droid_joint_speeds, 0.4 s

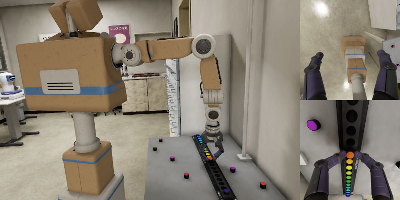R joints 0 99 -88 97 6 4 -14, 73 -604 36, 14 4 -99, -26 97 0, 15, tips 0 -16 146, 0 16 146. L joints 120 -7 -112 73 -74 35 -101, 407 48 330, 0 0 -100, 0 -100 0, 126, tips 0 75 146, 0 -74 147. Torso joints 627. Base. Camera -815 -608 523, 93 29 -22, 29 -96 -6

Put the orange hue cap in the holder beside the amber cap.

[0.06, -0.04, 0.18, 0.00, -0.40, -0.08, 0.01, 0.99, 0.000, 0.000, 0.000, 0.000, 0.000, 0.000, 0.00, 0.00, 0.00, 0.00, 0.00, 0.00, 0.00, 0.00, 0.000, 0.000, 0.000, 0.000, 0.000, 0.000, 0.000, 0.000, 0.000, 0.000]
